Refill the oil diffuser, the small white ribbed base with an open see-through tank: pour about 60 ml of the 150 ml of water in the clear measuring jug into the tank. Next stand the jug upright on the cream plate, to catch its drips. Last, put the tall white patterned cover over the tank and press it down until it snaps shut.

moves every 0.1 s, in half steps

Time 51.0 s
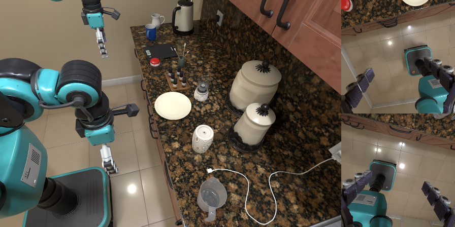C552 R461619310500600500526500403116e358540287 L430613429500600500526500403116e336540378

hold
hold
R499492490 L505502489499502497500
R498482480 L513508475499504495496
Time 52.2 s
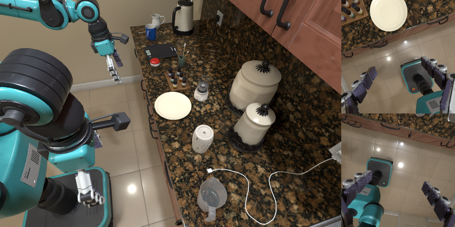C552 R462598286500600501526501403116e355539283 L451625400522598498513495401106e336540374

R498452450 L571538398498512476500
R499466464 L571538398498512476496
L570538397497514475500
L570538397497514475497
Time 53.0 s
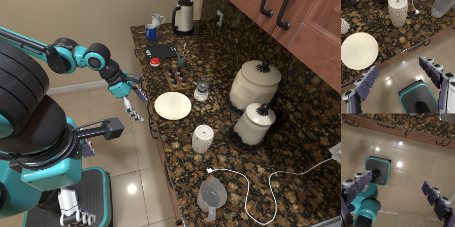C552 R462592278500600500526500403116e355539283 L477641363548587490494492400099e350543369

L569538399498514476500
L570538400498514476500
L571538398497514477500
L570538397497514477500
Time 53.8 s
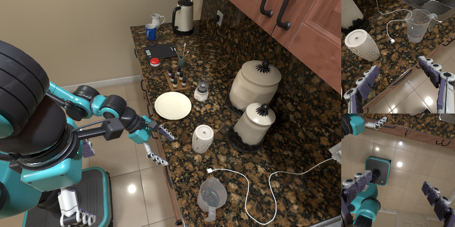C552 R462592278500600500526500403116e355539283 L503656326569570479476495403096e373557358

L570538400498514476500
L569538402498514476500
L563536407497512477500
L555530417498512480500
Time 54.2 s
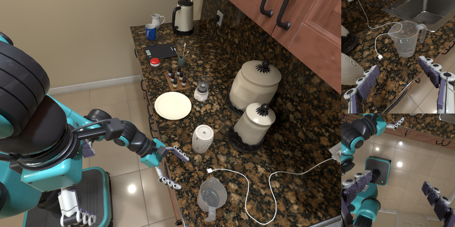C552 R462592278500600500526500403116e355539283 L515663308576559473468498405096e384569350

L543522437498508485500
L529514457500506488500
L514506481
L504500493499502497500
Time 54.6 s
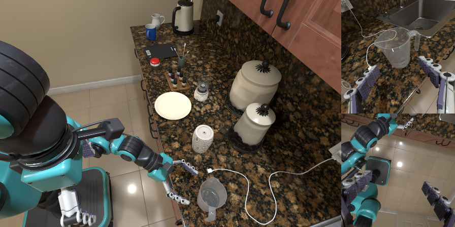C552 R462592278500600500526500403116e355539283 L522667299579553470464500407096e389577346

hold
hold
hold
hold
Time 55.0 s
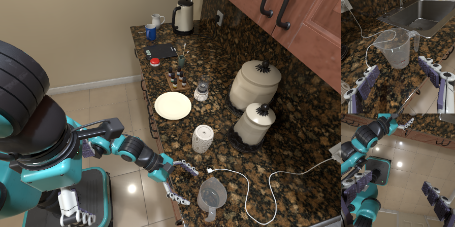C552 R462592278500600500526500403116e355539283 L522667299579553469464500407096e389578346

hold
R493494503 L496492502
hold
hold
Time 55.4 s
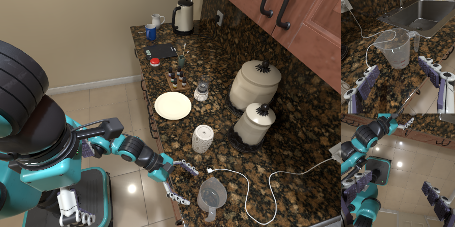C552 R462592278500600500526500403116e355539283 L522666299579553469464500407096e389577346

hold
hold
L508502498
L519510493
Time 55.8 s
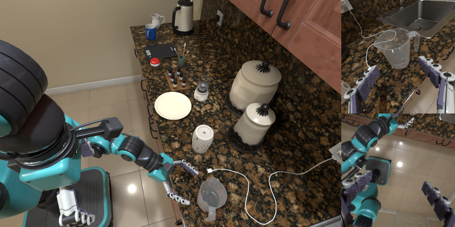C552 R462592278500600500526500403116e355539283 L522667299579553469464500407096e389578346

L537522485
R499496502 L553532478
L562538475
L561540476
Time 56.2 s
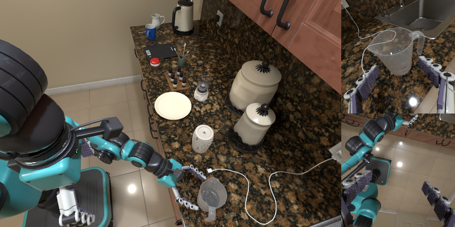C552 R462591278500600500526500403116e355539283 L531672295579553469464500407096e395588344

L553534478
L543526484
L528516489
L518510494
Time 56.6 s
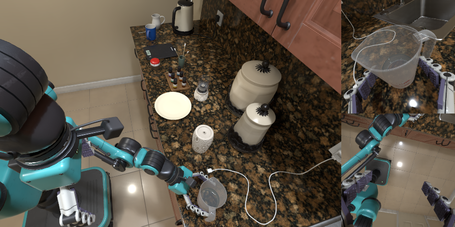C552 R462591278500600500526500403116e355539283 L540678292579553469464500407096e399600342

hold
hold
hold
L497496501500500500460
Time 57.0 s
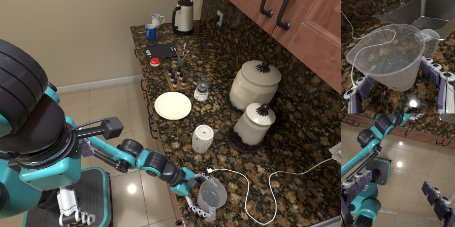C552 R462591278500600500526500403116e355539283 L541679291579553469464500407096e400602342

L497496501500500500460
L497496501500500500460
hold
L497496501500500500460
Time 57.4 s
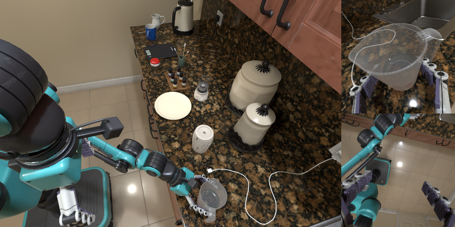C552 R462591278500600500526500403116e355539283 L541679291579553469464500407085e400602342

L499496502500500500490
L499496502501500498490
L499496502501500498490
hold
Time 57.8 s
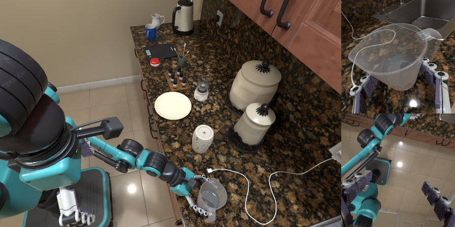C552 R462591278500600500526500403116e355539283 L541679291579553469464500407085e400602342

hold
hold
hold
L499484502
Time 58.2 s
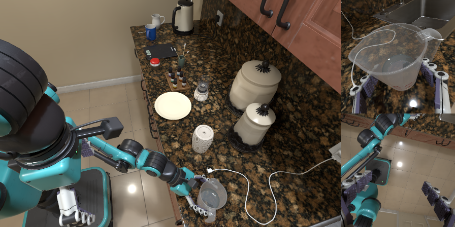C552 R462591278500600500526500403116e355539283 L541679291579553469463500407085e400602342

L499468506
L499446518500498500500
L501428533500496500500
L503412556498492499500
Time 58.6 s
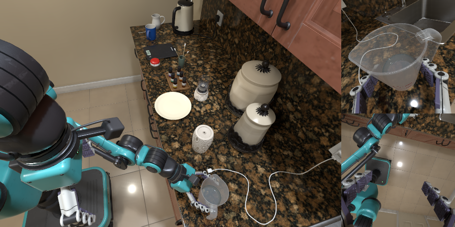C552 R462591278500600500526500403116e355539283 L541672294579553470465501407085e399597343

L506404574498490499500
L509404592498488499500
L511406601500486500500
L512412608500484500500
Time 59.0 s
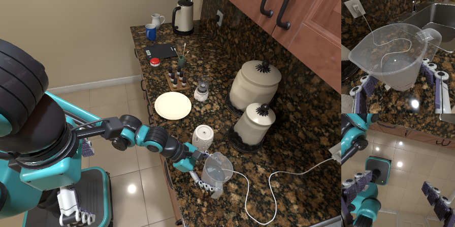C552 R462591278500600500526500403116e355539283 L543656309581553476471500404085e395586349

L512418608501484498500
L512432615499484497500
L513446618499484497500
L515464626498484499500
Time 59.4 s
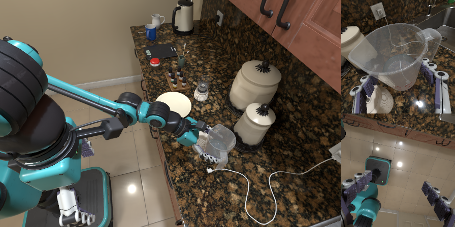C552 R462591278500600500526500403116e355539283 L546644329583553484480500402085e393579356

L514478630498484499500
L514488630496484500500
L514492628489486498500
L512494619480486497500
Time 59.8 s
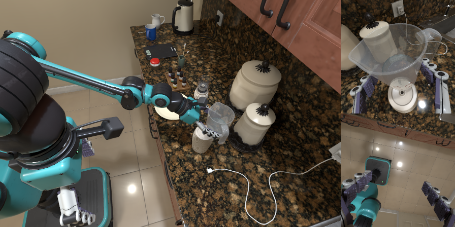C552 R462591278500600500526500403116e355539283 L549642351584553490490497401085e393578364

L510494614473486495500
L511496605465488493500
L511496598459488491500
L509500592457490490500
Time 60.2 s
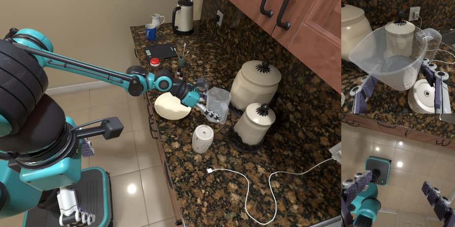C552 R462591278500600500526500403116e355539283 L552642371587547486497477403085e395580374

L509500590457490490500
L509502590455492489500
L508502587455492489500
L508502587455494489500
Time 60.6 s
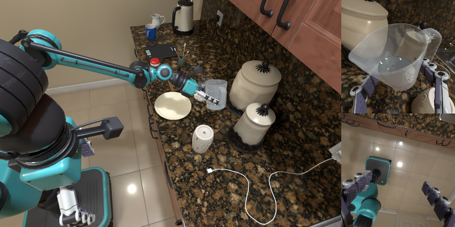C552 R462591278500600500526500403116e355539283 L554643386591537480500451413085e397586382

L507502584455496489500
L506502579460498489500
L505500569466500491500
L504498551475500492500
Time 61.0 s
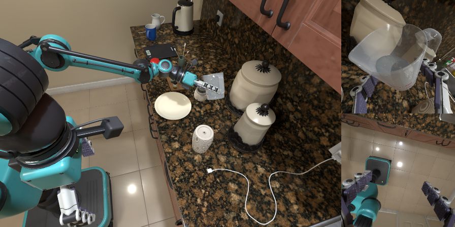C552 R462591279500600500526500403116e355539283 L556645401593525473498431428085e399595391

L503498534483500494500
L500496516490500497500
hold
hold
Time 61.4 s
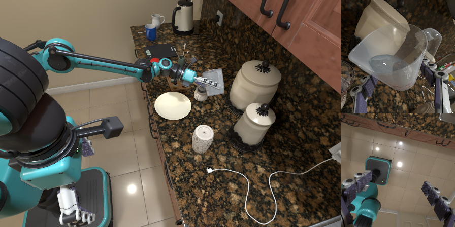C552 R462591279500600500526500403116e355539283 L556645405593521471496425434085e400599394

hold
L497496501
hold
hold
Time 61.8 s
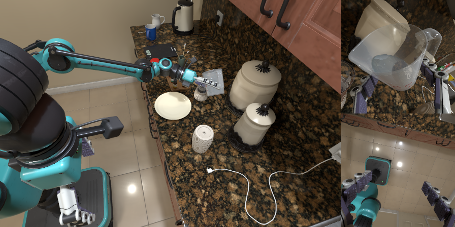C552 R462591279500600500526500403116e355539283 L556645405593521471496425434085e400599394

hold
R496496500
hold
hold
